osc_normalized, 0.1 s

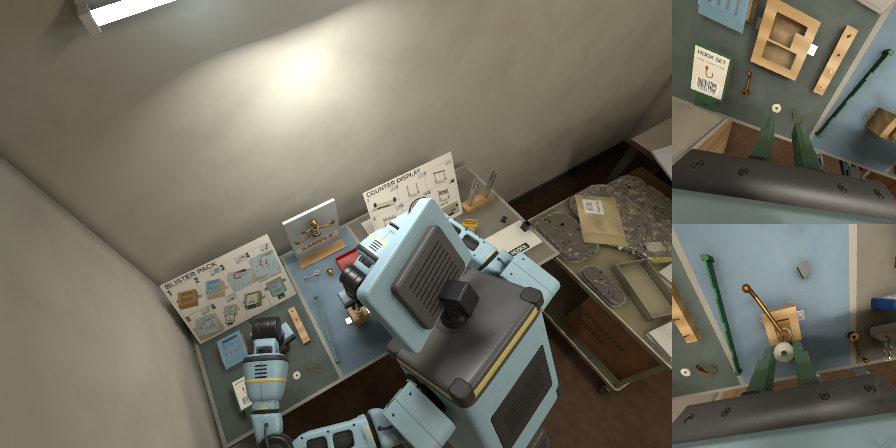R 424 65 143, 0 0 -100, -30 -95 0, 25. L 484 359 191, 1 1 -100, -14 -99 -1, 24. Base. Camera 33 381 1394, 46 -34 -82, -70 -70 -11

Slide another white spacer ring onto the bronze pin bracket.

[0.000, 0.001, -0.013, 0.000, 0.000, 0.000, 1.00, 0.000, 0.000, 0.000, 0.000, 0.000, 0.000, 0.57, 0.000, 0.000, 0.000]
